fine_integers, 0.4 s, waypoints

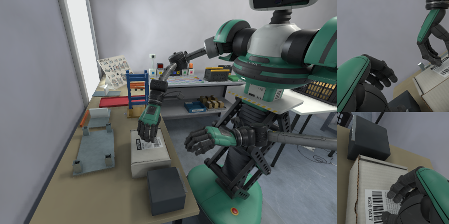R 532 -82 99, 2 2 -100, 70 71 3, 23, tips 15 28 124, 21 66 125, 4 65 125, -13 66 121, -28 69 109. L 451 85 141, 63 -29 -72, -66 29 -70, 41, tips 15 -19 124, 21 -75 125, 4 -75 125, -12 -75 121, -28 -78 110. Base. Camera 735 396 501, -44 -77 -47, -88 48 4
53219,-8157,9907,11849,28934,447,2281,1488,2785,12442,2078,6585,12516,426,6548,12503,-1281,6607,12128,-2760,6866,10909,45124,8495,14148,-14135,21690,-8869,4116,1452,-1867,12443,2122,-7491,12517,433,-7476,12498,-1235,-7533,12135,-2776,-7757,10956,0,0,0

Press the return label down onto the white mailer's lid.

51446,-7651,8307,11850,28940,442,2348,1374,2705,12489,2076,6590,12514,425,6550,12521,-1283,6603,12131,-2742,6889,10903,45013,8462,14151,-14205,21505,-8937,4093,1465,-1845,12445,2119,-7497,12514,437,-7482,12494,-1230,-7522,12130,-2770,-7775,10955,-15,12,1
